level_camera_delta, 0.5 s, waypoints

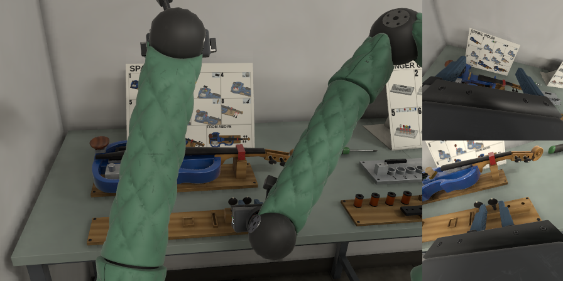R 97 575 744, -10 37 92, 99 0 11, 27. L -64 220 797, -7 36 93, 99 -6 9, 110. Base. Camera 1503, 1 47 88, 100 -1 0

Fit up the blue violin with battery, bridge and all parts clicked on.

R498508523500500500500 L500500501 B500500500
